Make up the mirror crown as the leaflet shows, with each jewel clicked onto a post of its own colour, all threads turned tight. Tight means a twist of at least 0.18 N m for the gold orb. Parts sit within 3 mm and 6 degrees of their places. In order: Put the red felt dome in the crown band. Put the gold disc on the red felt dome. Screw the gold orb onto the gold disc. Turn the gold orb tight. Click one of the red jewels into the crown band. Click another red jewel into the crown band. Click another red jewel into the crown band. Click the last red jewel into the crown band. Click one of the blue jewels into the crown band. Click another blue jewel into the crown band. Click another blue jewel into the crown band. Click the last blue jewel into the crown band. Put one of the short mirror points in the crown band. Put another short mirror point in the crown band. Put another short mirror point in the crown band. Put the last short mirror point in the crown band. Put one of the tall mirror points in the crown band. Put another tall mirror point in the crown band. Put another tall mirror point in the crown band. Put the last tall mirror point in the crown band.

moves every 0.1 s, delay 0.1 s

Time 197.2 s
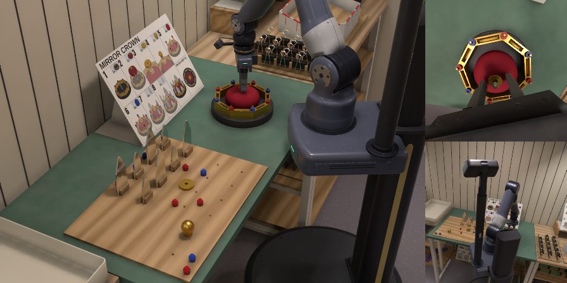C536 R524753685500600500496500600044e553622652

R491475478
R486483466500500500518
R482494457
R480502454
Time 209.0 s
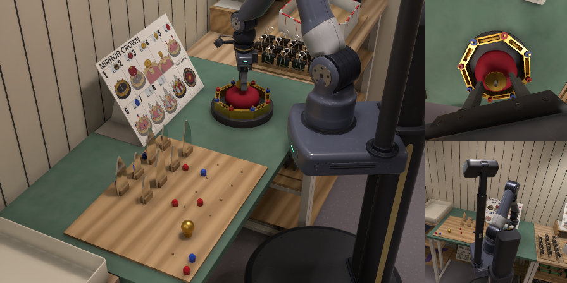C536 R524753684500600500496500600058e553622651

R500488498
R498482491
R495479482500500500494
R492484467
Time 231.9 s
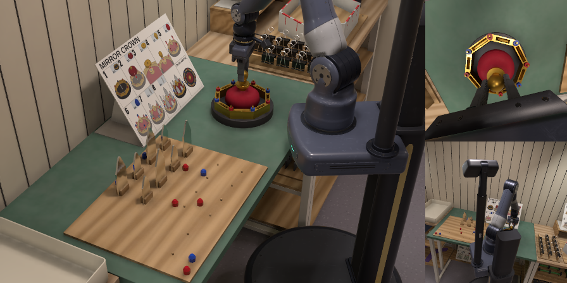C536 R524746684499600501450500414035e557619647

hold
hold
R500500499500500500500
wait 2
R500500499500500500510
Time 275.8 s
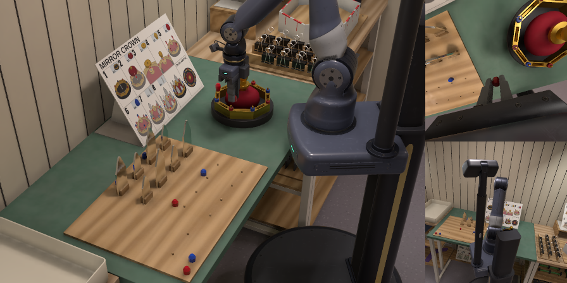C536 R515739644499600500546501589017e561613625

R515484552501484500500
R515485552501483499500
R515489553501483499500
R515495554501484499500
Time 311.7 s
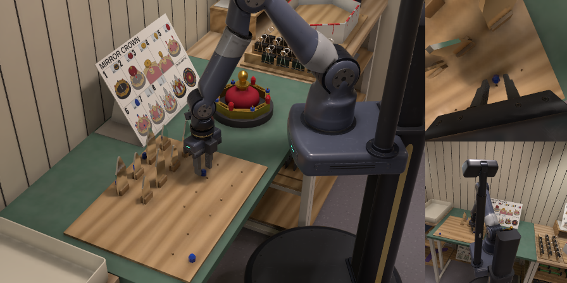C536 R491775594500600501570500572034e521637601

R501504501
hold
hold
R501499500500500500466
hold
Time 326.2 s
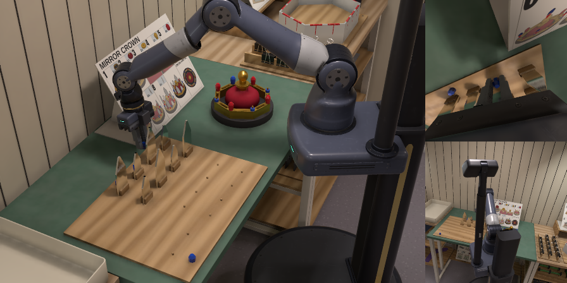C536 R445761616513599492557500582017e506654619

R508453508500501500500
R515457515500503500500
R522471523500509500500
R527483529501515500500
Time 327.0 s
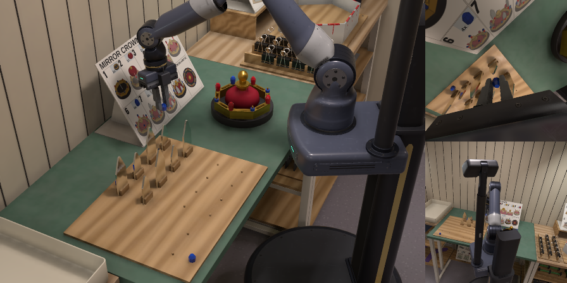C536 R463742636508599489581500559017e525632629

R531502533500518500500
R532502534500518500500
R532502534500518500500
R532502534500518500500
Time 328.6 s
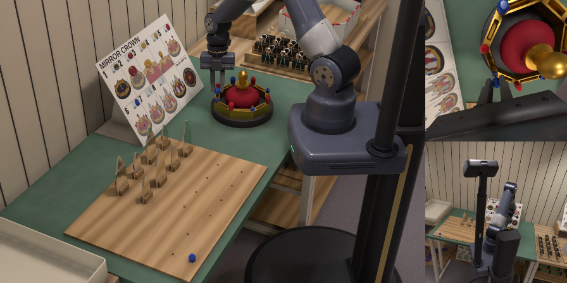C536 R502755678499599485600500493017e541629654

hold
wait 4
R499503499
R498506499
R498507499
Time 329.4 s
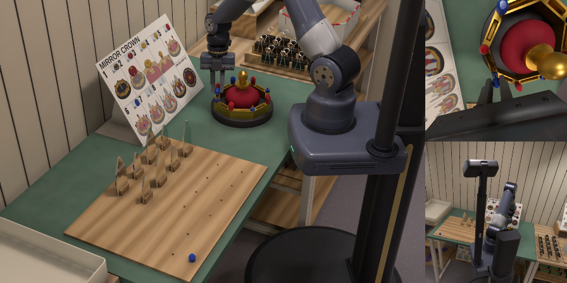C536 R502756678498599485600500492017e541629654

R500507499
R500507499
R500508500
R500509500
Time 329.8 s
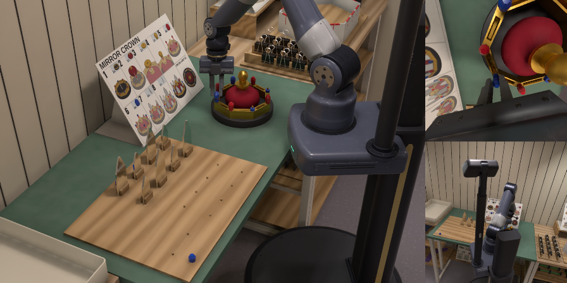C536 R501759678499599485600500492017e539631655

R500510499
R500510500
R500513500
hold
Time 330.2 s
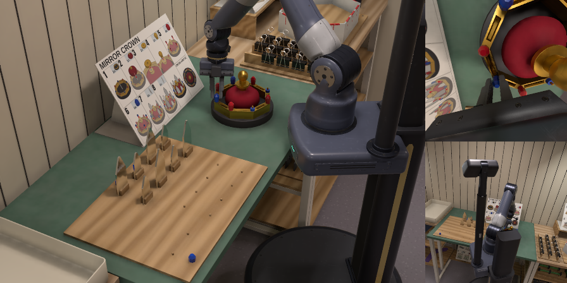C536 R502761678498599484600500492017e538633657

hold
R500509499
R500505499
R500502499
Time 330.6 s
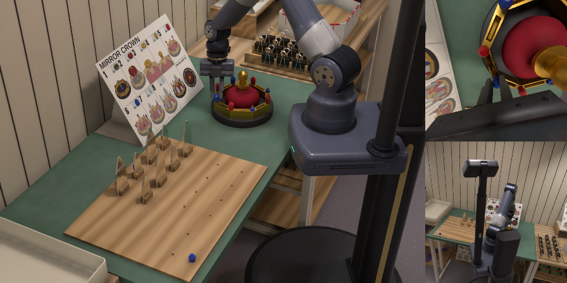C536 R502761678498599484600500492017e538633656

R500499499
R500498500
hold
hold
R500498500500500500513
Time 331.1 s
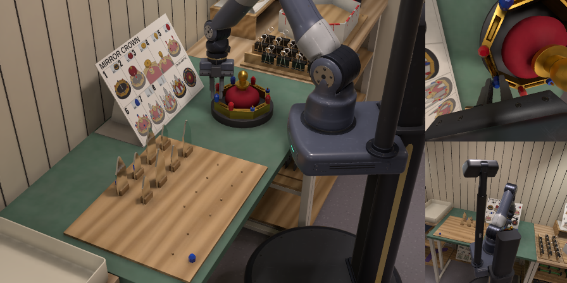C536 R502761678499599484600500492017e538633656

hold
hold
hold
hold
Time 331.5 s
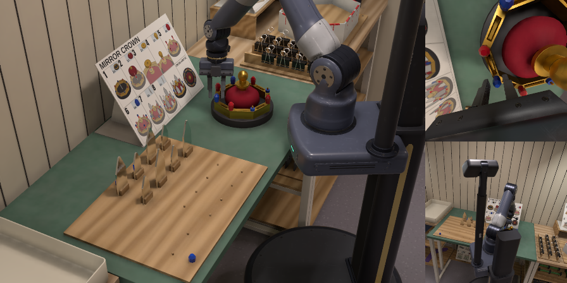C536 R501761678499599484600500492030e538632656

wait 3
R500500499
hold
hold
R501500500
hold
R501499500
R500494499
R500488498
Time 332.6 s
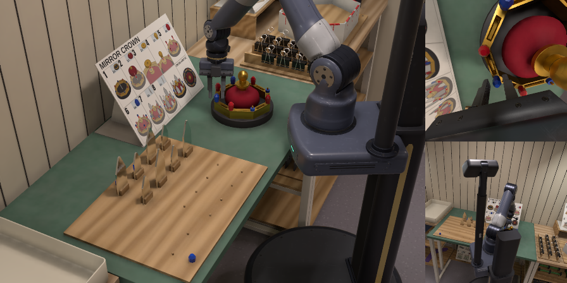C536 R501760678499599484600500492030e538632656

R495481493
R489475486500499500504
R481475474500495500500
R474479465501490500500
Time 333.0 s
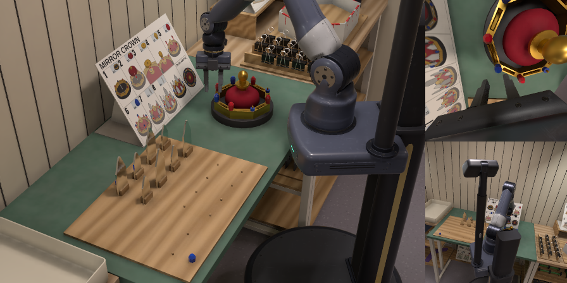C536 R498751673499599485600500493034e540628651

R470483461501488500500
R470487460500489501500
R469488460500489501500
R469488459500488500500
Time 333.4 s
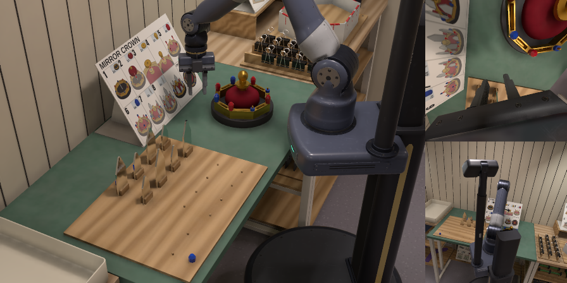C536 R484745656501599486599501511034e538626640

R469489459500489500500
R470489459500489500500
R470488460499490500500
R469489460499490500500
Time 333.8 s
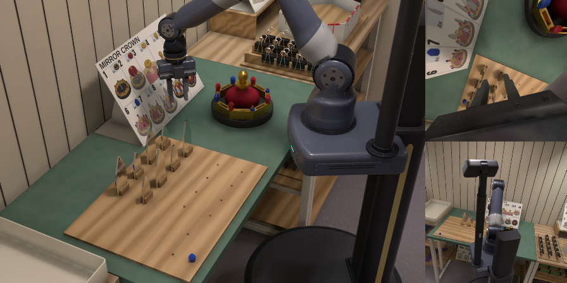C536 R470740638504599487596500528034e532627631

R469491460500490500500
R468494458500489500500
R469499459499490500500
R469504458499490500500
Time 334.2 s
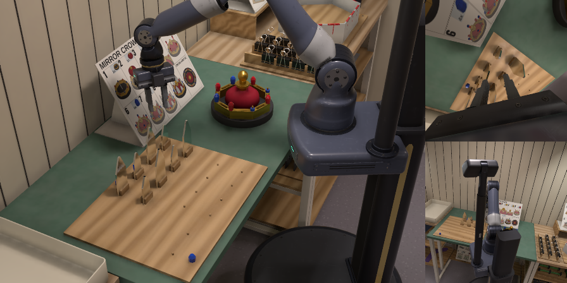C536 R454737617507599488590499544034e522634620

R470509460499489501500
R470513460499489501500
R470517461499490500500
R472521463500490500500
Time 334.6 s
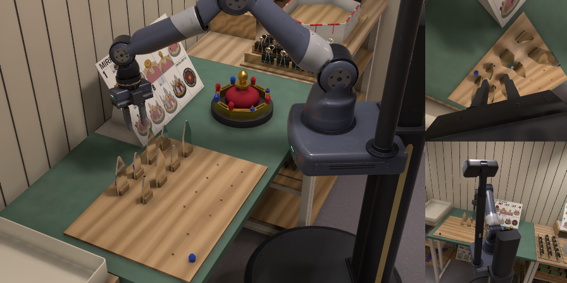C536 R442741601509599488582500557034e514643614

R474527465499490500500
R477531469499491500500
R483535478499494501500
R489535487
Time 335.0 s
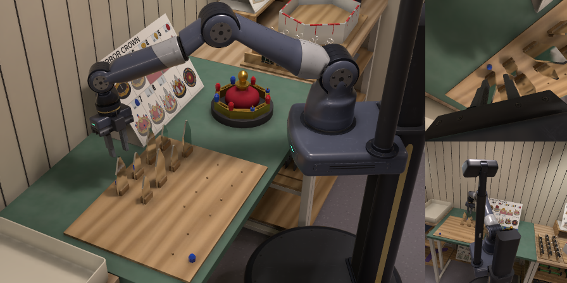C536 R430756586511599489573499568034e501666604

R495527495
R499520498
R501514500
R501511501500500500500
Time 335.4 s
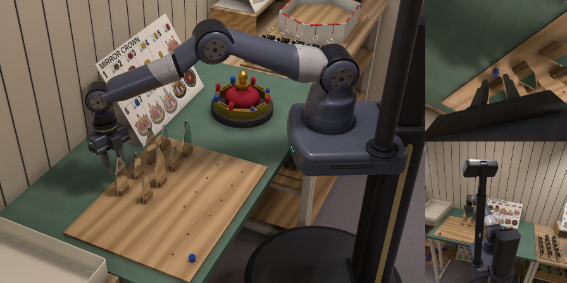C536 R428766584510599489573500568034e499673603

hold
hold
hold
hold
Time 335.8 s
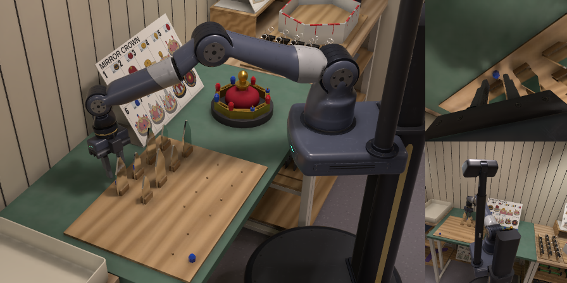C536 R428768584511599489573500568034e498674603

hold
hold
hold
R501499501
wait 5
R501503501500501500500
R501508501
R500513501500501500500
R500516501
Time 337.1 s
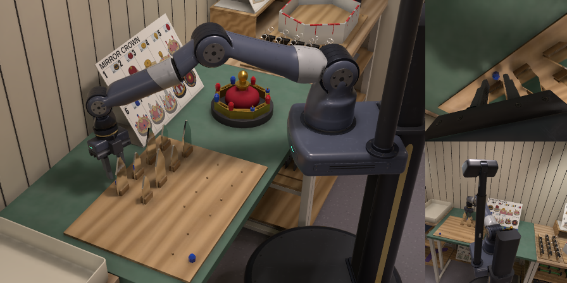C536 R428769584510599489574500568034e498675603

R501514501
R501509501
R501504500
hold
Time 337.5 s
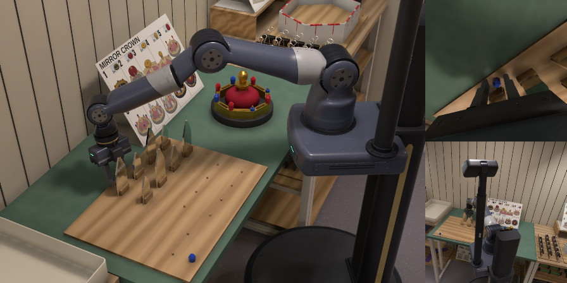C536 R428775585511599489574500567034e497679603

hold
R501499501500500500466
hold
hold
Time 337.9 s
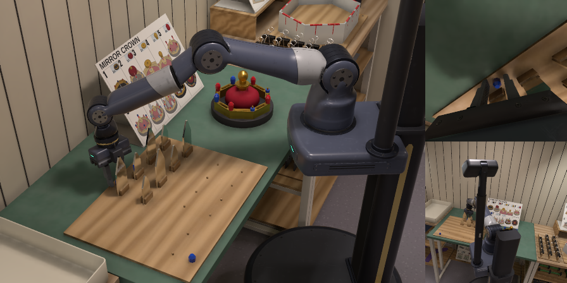C536 R428776584511599489574500567030e497679603

hold
hold
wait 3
R501493501
R501486501
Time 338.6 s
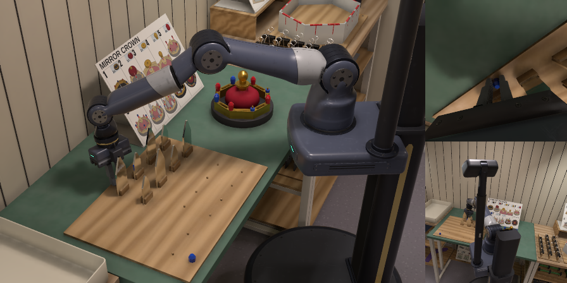C536 R428776585511599489574500567017e497679603

R501475501
R503465502
R508455507
R514452513500499500500
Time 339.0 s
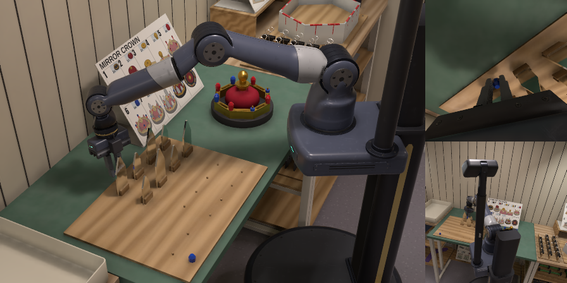C536 R429763585510599489574500567017e500668604

R522456520500498500500
R529463527500497499500
R533470532500497499500
R536477534500497500500
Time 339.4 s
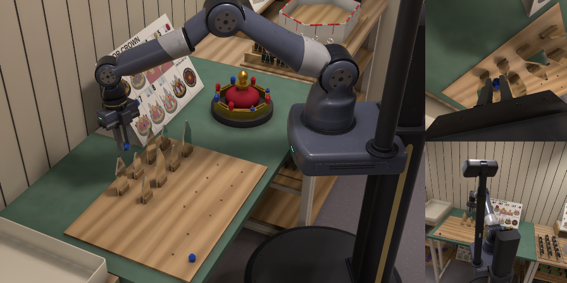C536 R437747593510599489572500569017e507652608

R538482536500497500500
R540484537500496499500
R540488537500496499500
R540491537500497500500
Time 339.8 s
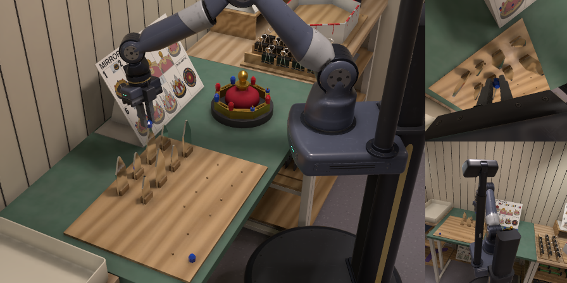C536 R455738610511599489568500573017e522633617

R540494537501497500500
R541495538501496499500
R540495538500496499500
R540495537500497500500
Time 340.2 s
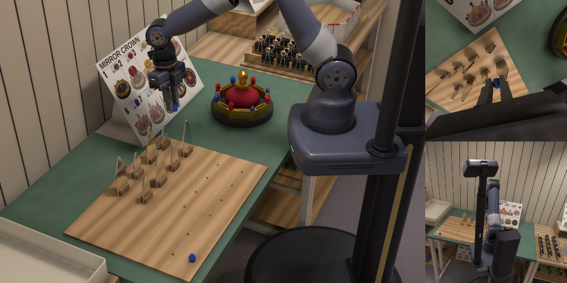C536 R471736624511599490565500576017e531626622

R540495536500497500500
R539495537500496499500
R539496537501496499500
R540496537501497500500
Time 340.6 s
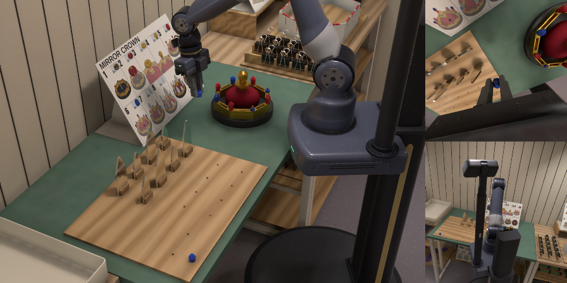C536 R488734641512599490560500580017e543620628

R540495537500497500500
R540495538500496499500
R539497537501496499500
R539498537501497500500
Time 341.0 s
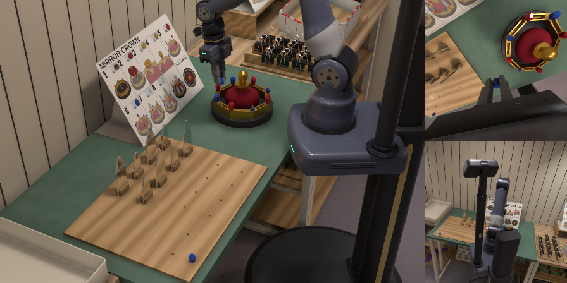C536 R508732659513599491556500583017e556615634

R539499538500497500500
R539502538500497499500
R538505537501496499500
R538509536501496499500
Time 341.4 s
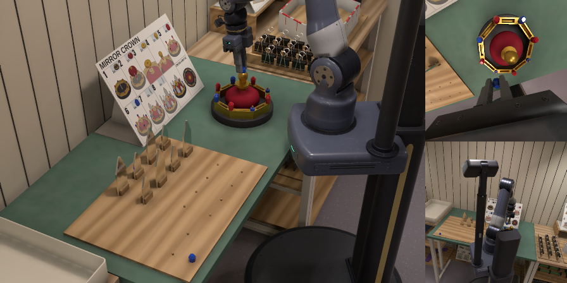C536 R524732673513599492552501585017e561615638

R536516535500496500500
R533524533500497500500
R524531524501498499500
R516536516
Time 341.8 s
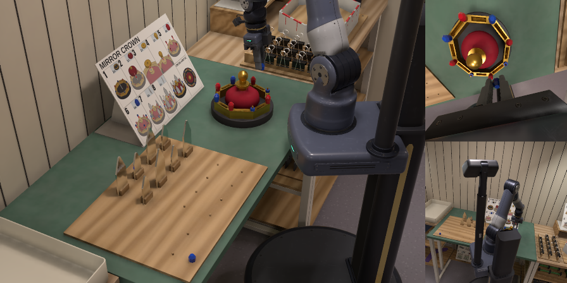C536 R540739688513599492547501588017e564617647

R508532509
R503523503
R500515500
R500511500
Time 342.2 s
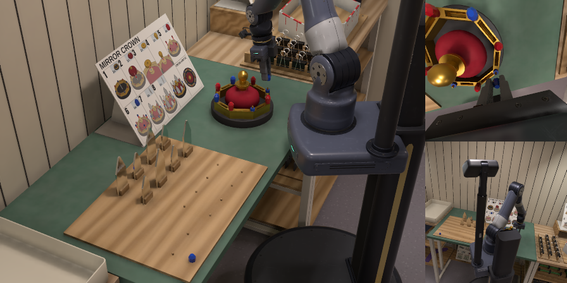C536 R545752692514599493546500589017e560623658

R500506500
hold
hold
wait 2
R500500499
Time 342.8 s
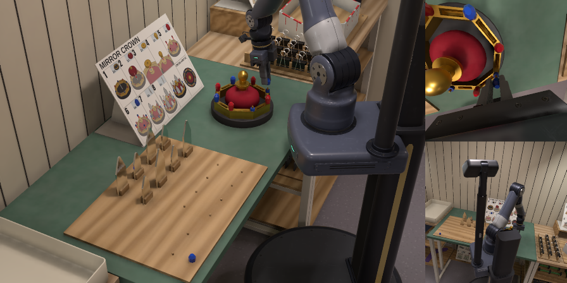C536 R544755692514599493546499589017e558624660

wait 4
R500500500
hold
hold
R500500499
hold
hold
hold
R501503500
R501506500
R501507499
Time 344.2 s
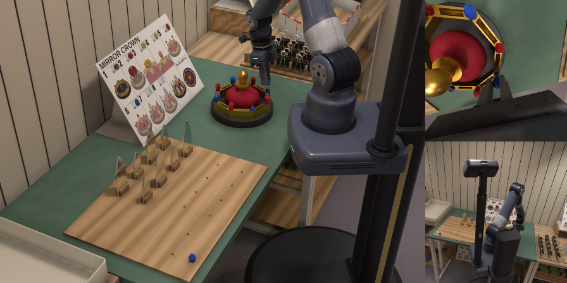C536 R544756692514599493546499589017e558625661

R501507499
R500507500
R500507500
R500508499
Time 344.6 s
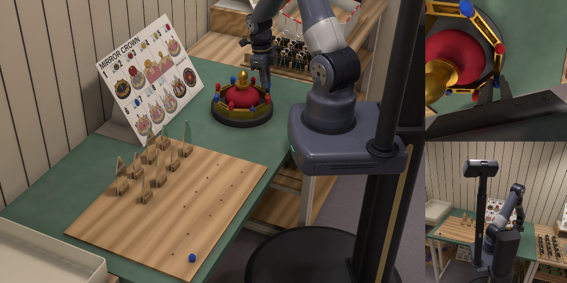C536 R545759692514599493547500589017e557626662

R500509499
R500511500
R500513499500500501500
R500513499
